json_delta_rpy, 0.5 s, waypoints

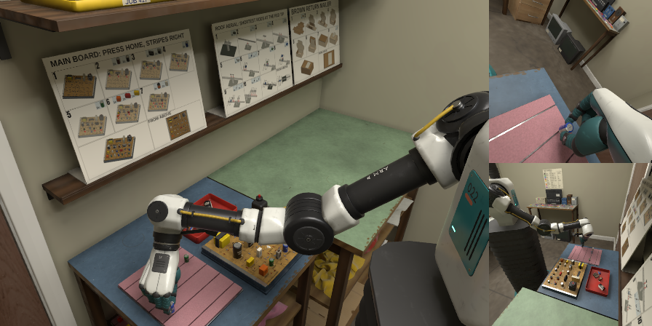R 555 -123 23, 0 0 -100, 1 100 0, 3, tips 15 34 124, 16 59 125, 7 44 64, -9 41 57, -21 41 52. Base. Camera 303 387 735, 13 -85 -52, -99 -16 1

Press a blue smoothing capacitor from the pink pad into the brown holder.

{"arm": {"position": {"x": -27.7, "y": -34.0, "z": 18.6}, "grip": 0.00, "thumb": {"thumb_x": 1.0, "thumb_y": 14.8, "thumb_z": -4.7}, "index": {"index_x": 2.4, "index_y": -14.9, "index_z": -5.9}, "middle": {"middle_x": 0.0, "middle_y": 0.5, "middle_z": -1.1}, "ring": {"ring_x": -0.6, "ring_y": 2.6, "ring_z": -1.7}, "little": {"little_x": 0.0, "little_y": 0.9, "little_z": -0.9}}, "base": {"forward": -0.2, "left": 0.0, "turn_left": 0.0}}
